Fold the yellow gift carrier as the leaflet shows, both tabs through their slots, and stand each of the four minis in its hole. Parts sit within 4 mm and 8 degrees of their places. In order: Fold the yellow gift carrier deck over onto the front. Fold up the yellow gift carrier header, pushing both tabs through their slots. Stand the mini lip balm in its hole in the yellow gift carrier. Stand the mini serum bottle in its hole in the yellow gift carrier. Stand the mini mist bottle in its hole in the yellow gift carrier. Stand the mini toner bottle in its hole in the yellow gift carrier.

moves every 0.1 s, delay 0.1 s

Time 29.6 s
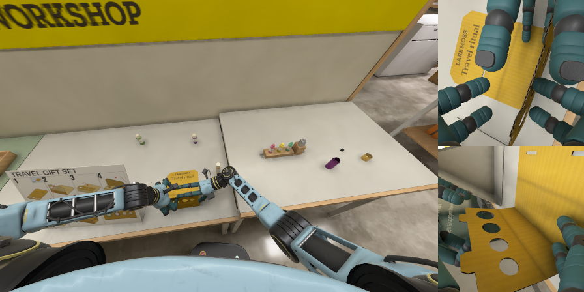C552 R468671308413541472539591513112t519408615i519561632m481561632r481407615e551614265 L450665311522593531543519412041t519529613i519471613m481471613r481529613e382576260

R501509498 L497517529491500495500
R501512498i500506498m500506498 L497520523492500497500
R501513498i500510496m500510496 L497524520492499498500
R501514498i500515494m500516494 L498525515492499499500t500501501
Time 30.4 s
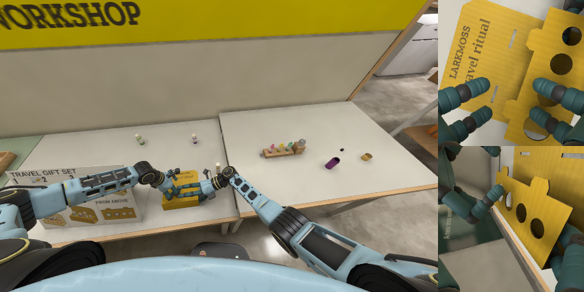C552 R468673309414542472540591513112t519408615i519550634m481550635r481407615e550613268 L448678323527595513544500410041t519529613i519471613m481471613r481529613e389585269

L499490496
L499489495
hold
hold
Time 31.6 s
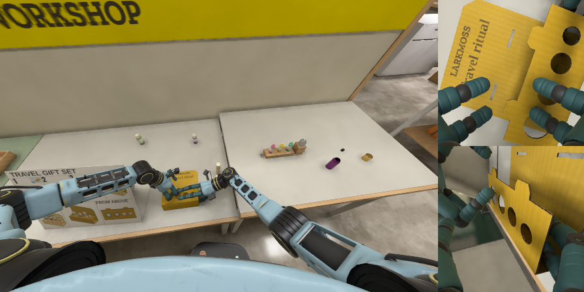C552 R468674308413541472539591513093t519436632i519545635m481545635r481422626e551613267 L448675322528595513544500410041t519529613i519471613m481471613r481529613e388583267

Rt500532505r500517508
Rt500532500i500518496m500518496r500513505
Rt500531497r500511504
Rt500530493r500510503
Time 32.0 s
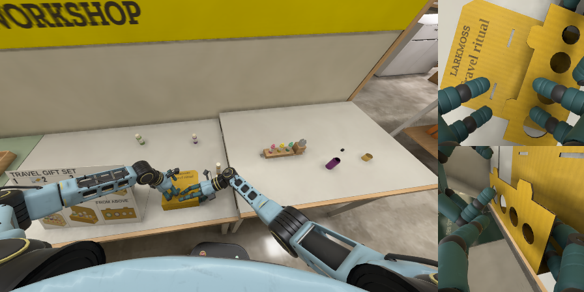C552 R468674308413541472539591513053t519477636i519546635m481546635r481439634e551613268 L448675322528595513544500410041t519529613i519471613m481471613r481529613e388583268

Rt500526490r500509502
Rt500518491r500507501
hold
hold
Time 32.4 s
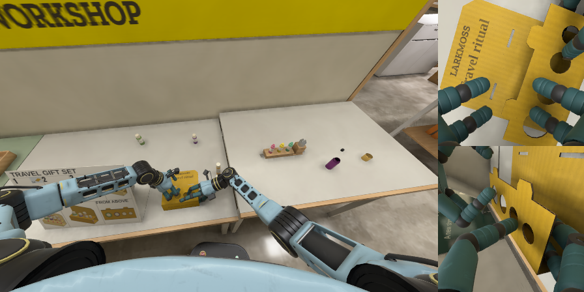C552 R468674308413541472539591513027t519503626i519546635m481546635r481448636e551613268 L448675322528595513544500410041t519529613i519471613m481471613r481529613e388583268

L501496499499501501500
L501492501499502502500
Ri500511498m500511498r500507500 L504490514497504503500
Ri500514497m500514497 L508492529494506504500r500500499
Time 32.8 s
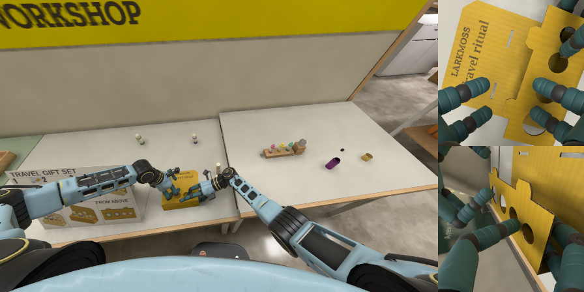C552 R468674309413541472539591513027t519503625i519547635m481546635r481450636e551613268 L449673323526596512542500409041t519529613i519471613m481471613r481529613e388583269

Rt500502498i500518496m500518496r500507500 L516498541493508505500
Rt500503498i500518496m500518496r500507500 L524505545492509505500
Rt500503497r500507500 L531513542493508505500
Rt500504498r500507500 L536519539493507505500
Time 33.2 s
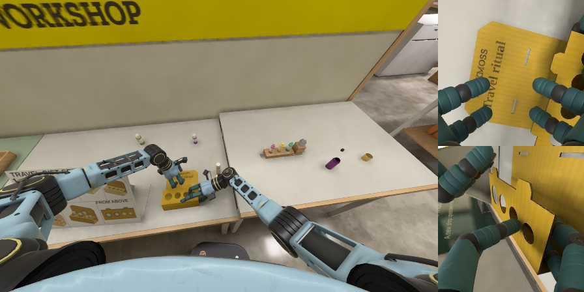C552 R468674308413541472539591513027t519504625i519547635m481546635r481459636e551613267 L455675337522598500533493406041t519529613i519471613m481471613r481528613e401589282

L535524533494506505500
L531525526496505504500
L520522515498504503500
L510518506
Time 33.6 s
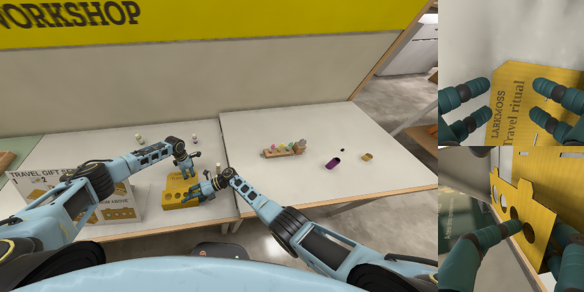C552 R468674308413541472539591513026t519505624i519547635m481547635r481463636e550613267 L466683346517598491527487405041t519529613i519471613m481471613r481528612e421595292

L503514501
L500511498
L501507493
L501503489e492499497
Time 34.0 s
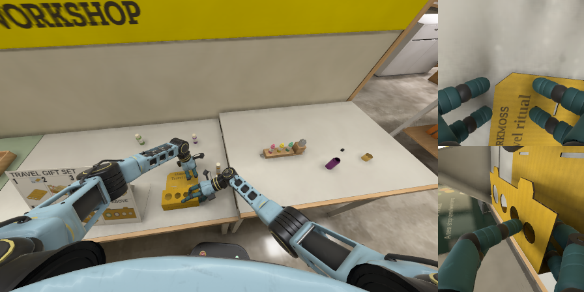C552 R468674308413541472539591513026t519505624i519547635m481547635r481463636e551613267 L467687346516598492527488404041t519529613i519471613m481471613r481528612e425596292

L501497489501500500500
L500492493502500500500
L500487494503500501500
L501483494504499501500
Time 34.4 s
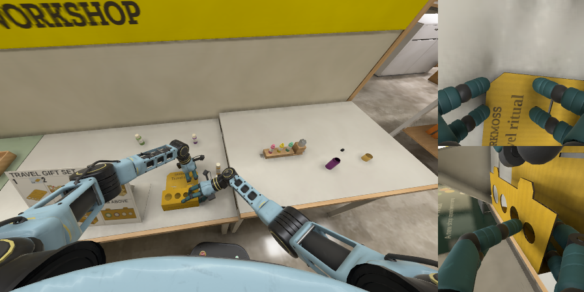C552 R468674308413541472539591513026t519505624i519547635m481547635r481463636e551613267 L467685344516599495526490404041t519529613i519471613m481468615r481528612e420595291

L501481493505499501500m500504497
L501481493505499501500m500505496
L501479491506500502500m500506495
L502478488508500503500
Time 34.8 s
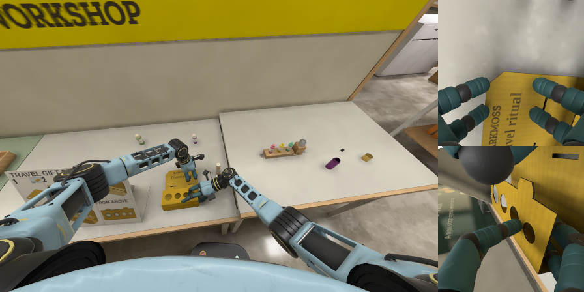C552 R468674308413541472539591513026t519505624i519547635m481547635r481463636e551613267 L467678343514599502527498404041t519529613i519471613m481468615r481528612e413593289

L502478486510500503500m500507494
L502481485510499502500
L502485486508499502500
L501490490505499501500m500506495
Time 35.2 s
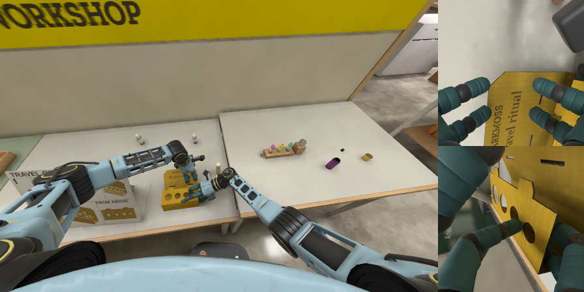C552 R468674308413541472539591513026t519505624i519547635m481547635r481463636e551613267 L468670339510598514526511404041t519529613i519471613m481471613r481528612e406590286

L496498504497500500500
L491506519488501499500
L486518526481503499500m500503497
L485528524479504500500m500498502
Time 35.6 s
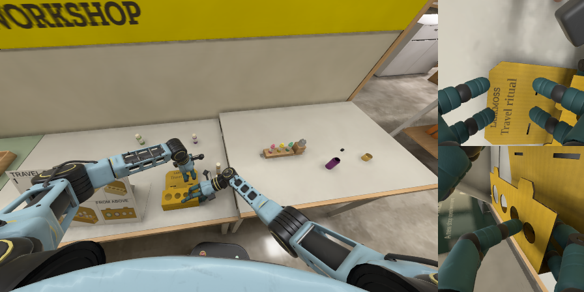C552 R468674308413541472539591513026t519505624i519547635m481547635r481463636e550613268 L465672344510599504525501403041t519529613i519471613m481476609r481528612e411590290

L485535514479506501500m500496504
L485536504481506501500
L487528493486506502500
L489518486492506502500
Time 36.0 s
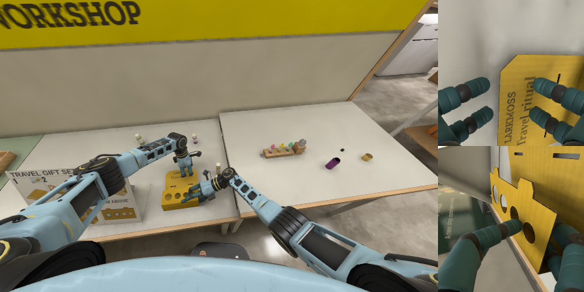C552 R468674308413541472538591513026t519505624i519547635m481547635r481463636e550613267 L460684346509597480518478404041t519529613i519471613m481472613r481528612e427594295

L493506482497505502500
L497497481499505501500
L499484484499505498500e473493495
L500472487498505494500e471489496
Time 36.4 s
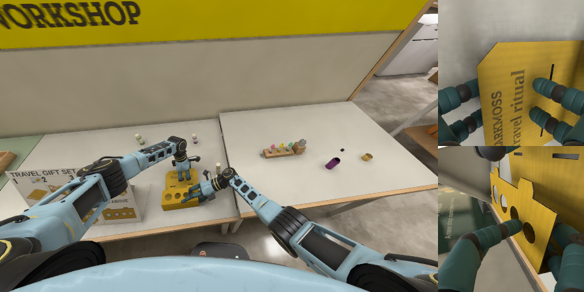C552 R468674308413541472538591513026t519505624i519547635m481547635r481463636e550613267 L459684340507597477512476404041t519529613i519471613m481472613r481528612e423594293

L501463486496506491500e470486496
L502460482493507490500
L503462478492507490500
L504465475491506491500
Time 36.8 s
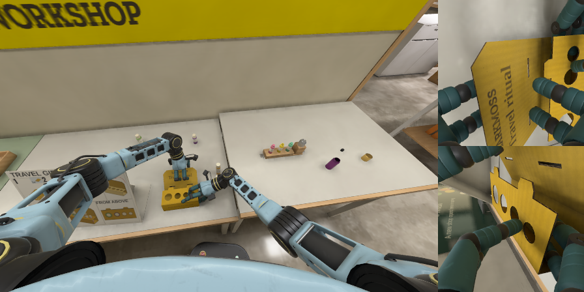C552 R468674308413541472538591513026t519505624i519547635m481547635r481463636e550613267 L459671334515594471502470405042t519529613i519471613m481472613r481528612e412589291

L504471474491506492500
L503477475492505494500
L502483478493505495500
L502488482495504496500
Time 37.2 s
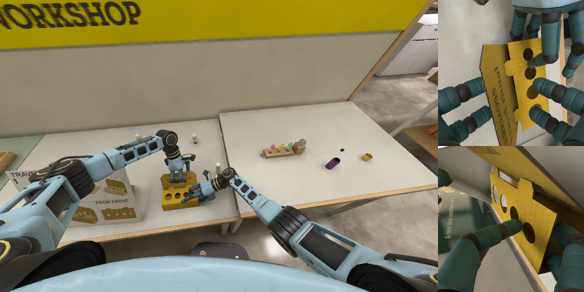C552 R468674308413541472538591513026t518505625i519547635m481547635r481463636e550613267 L461662325520590462493462408042t519529613i519470614m481472613r481528612e407587288

Rt500498501i500512498m500511498r500503498 L502492486496503497500
Ri500515497m500514498 L502495490i500502498
Rt501500500i500518495m500517496r500504498 L501497494i500503498
Rt502503499i500518496r500506498 L501498497i500503497
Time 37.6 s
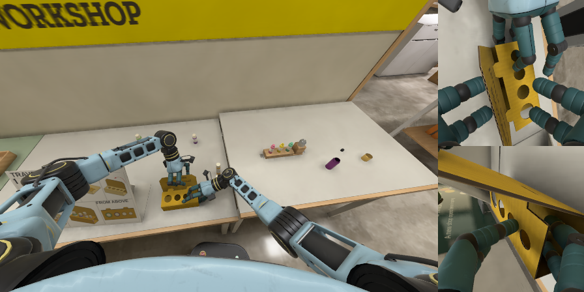C552 R468674308413540472538591513030t518501626i519547635m481546635r481466635e550613267 L461660321521588458490459409043t519529613i519470614m481472613r481528612e405587287

Rt503506498r500506498 Li500503497
Rt502508496r500506498 Li500503497
Li500503497
hold
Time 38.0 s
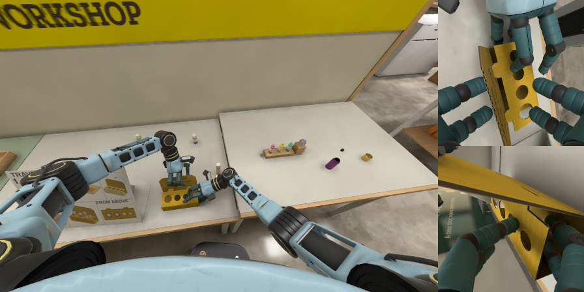C552 R468674308413540472538591514029t520502626i519548635m481548635r481473632e550613267 L461660321521588458490459409042t519529613i519470614m481472613r481528612e405587287

Rt499513490i500513497m500511498r500503498 Li500504497
Rt499513489i500516496m500513497r500503499
Ri500518495m500516496
Rm500518495
Li500503497
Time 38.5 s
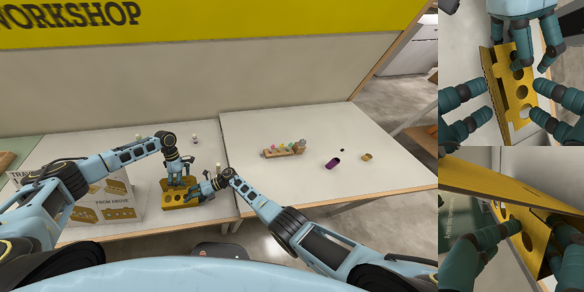C552 R468674308413541472538591514028t519505623i519550634m481549634r481476631e551613268 L461660321521588458490459409041t519529613i519471613m481472613r481528612e405587288

Rt500511492i500517495 Li500503497
Ri500517495
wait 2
Li500502498
hold
Li500502499
hold
Li500501499
hold
L500500500
L499501501
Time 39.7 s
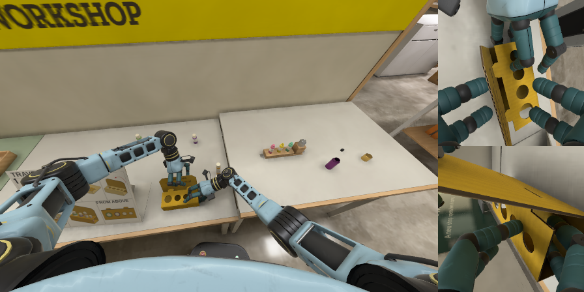C552 R467673308413541472538591514028t518506623i519550634m481550634r481476631e550613268 L461660322521588458490459409041t519529613i519472612m481472613r481528612e405587288

L499501503i500501499
L499502504501499500500
L499502504501499501500
Rt500507494i500505500m500505500 L499502503i500501500
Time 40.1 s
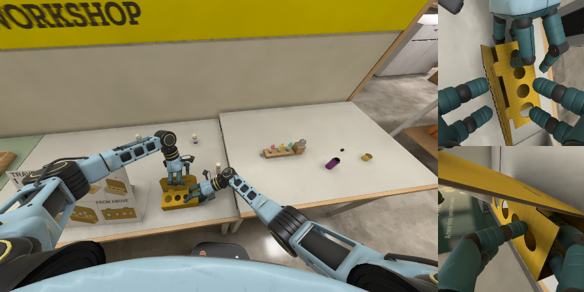C552 R468674308413540472538591513023t519510620i519549634m481549634r481476631e550613268 L461661323521589459491460409040t519529613i519472612m481472613r481528612e406587288

Rt500508493i500504500 L500501502
Rt499508492
Ri500506500m500508500 Li500500501
Ri500508499m500510498
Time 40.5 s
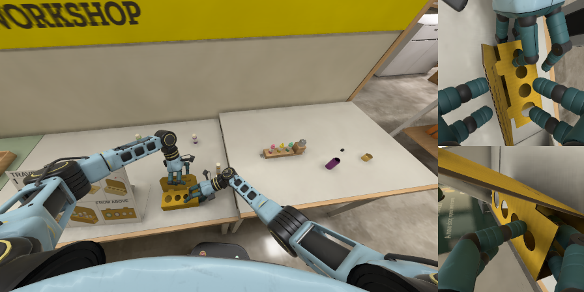C552 R468674308413541472538591513022t518509619i519547635m481547635r481476631e550613267 L461661323521589459491460409040t519529613i519472613m481472613r481528612e406587288

Ri500510499m500514498
Li500499500
L501499498
L501497494499501499500
Ri500514497m500517496 L501496490
Ri500518496 L502495487
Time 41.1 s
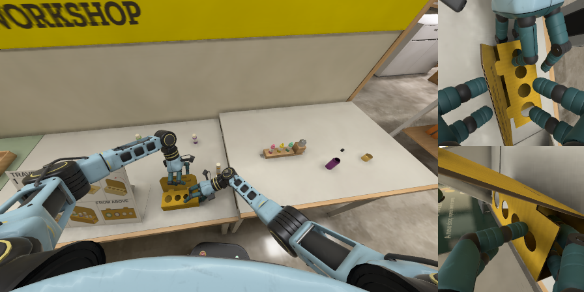C552 R468674308413540472538591513021t518510619i519548635m481547636r481476631e550613267 L461661322521588458491459409041t519529613i519471613m481472613r481528612e405587287

Rm500518495 L503496486
Ri500518495 L502496486
L502497486i500501499
Rm500518495 L503497486
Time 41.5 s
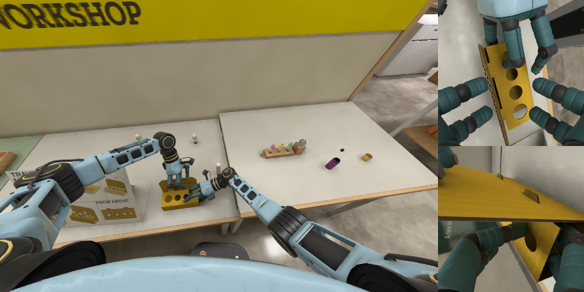C552 R467674308413540472538591514022t518511618i519549635m481548635r481476631e550613268 L462659318521588458490459409042t519529613i519471613m481472613r481528612e402587285

L503497486
L502498487
R504508497499500499500 L502499489
L502500490i500503498
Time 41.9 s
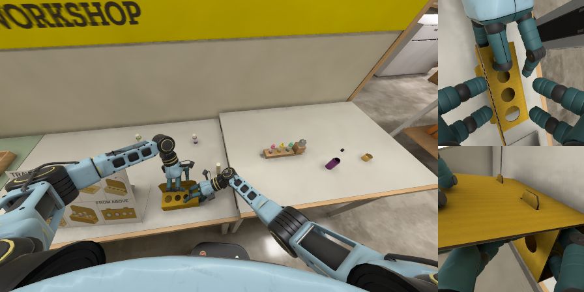C552 R467673308413540472538592514022t517511618i519549635m481549635r481476631e551613267 L462658314521588459491460409043t519529613i519469614m481472613r481528612e400586283

L502500491
Li500504497
hold
hold
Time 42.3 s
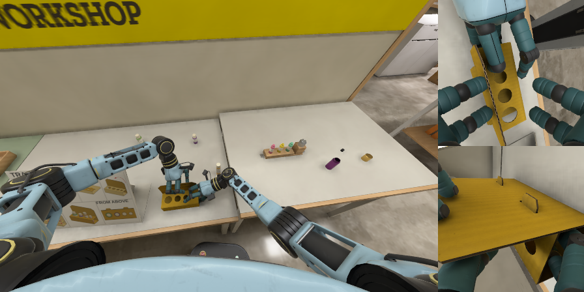C552 R468673308413540472538592514022t517511618i519549635m481549635r481476631e551613267 L462658312522588458491459409043t519529613i519469614m481472613r481528612e400586282

Li500505496
hold
Rt500505496i500507499m500507499 L501500498
Rt500502499i500502500m500502500 L501498500i500505496
Rt500499500i500501500m500501500r500499500 L500495503
R503502498t500498500i500505500m500505500r500496500 L499484506i500505496
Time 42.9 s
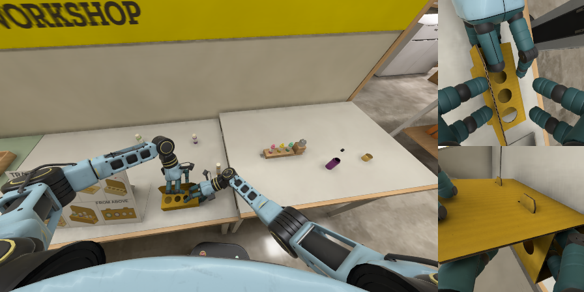C552 R468674308413540472538592514022t517508619i519547635m481546636r481476631e551613267 L462658312521588458491459409041t519529613i519472613m481472613r481528612e400586283

R503496498t500498500i500508500m500507500r500494500 L496473506
R507489500t501470509i500516498m500516498r500478500 L489463504i500501499e488482500
R514485502t501437511i500521495m500521495r500469500 L483459500i500498502
R522483505t501448511i500521493m500521493 L480464496i500497503
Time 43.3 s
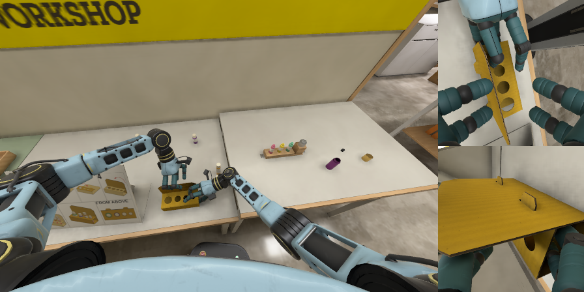C552 R470671308413541472539591513061t518480629i519557635m481557635r481458632e554614265 L459647314521588458490460409038t519529613i519474610m481472613r481528612e397581282

R527481506t501465502i500518493m500517493 L481472494
R524473506t501486499i500507497m500505498 L487483495
R518465504i500498500m500498500
R510463502i500494502
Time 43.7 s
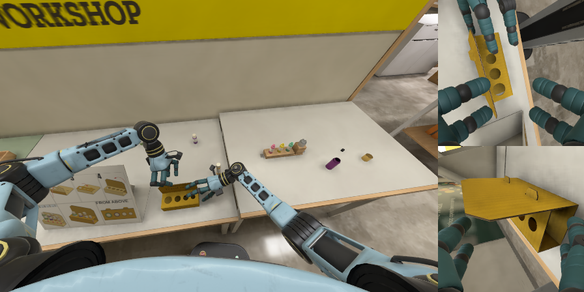C552 R478663311413541472539591513111t519444632i519571630m481570630r481443631e563616263 L454639312521588458490460409041t519529613i519472613m481472613r481528612e392577279

R505467500 L500500499
R502478498t500499500
R501488498
hold
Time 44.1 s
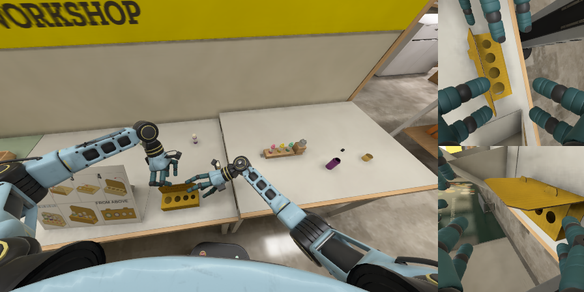C552 R479654311413541472539591513108t519442631i519566631m481566631r481442631e566616262 L453639312521588458490459409041t519529613i519472613m481472613r481528612e392577279

R501499499
Ri500499500
Ri500496500m500497501
Ri500494500m500494501 Lt500501502i500498502m500498502r500502503
Ri500493500m500492501 Lt500510510i500490510m500490510r500510511
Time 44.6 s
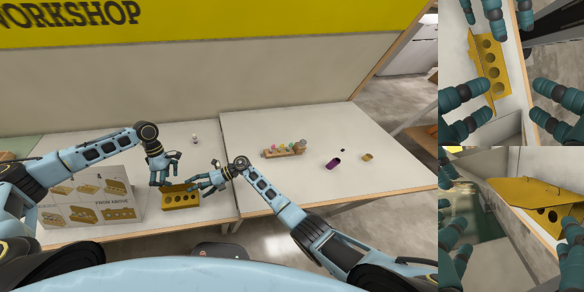C552 R479654311413541472539591513106t519442631i519564631m481565631r481442631e566616262 L453639312521588458490459409041t519529613i519472613m481472613r481528612e392577279

Rm500494500 Lt500523516i500476517m500476517r500524517
Lt500530515i500468516m500468516r500532516
Lt500524508i500473509m500473509r500527509
hold
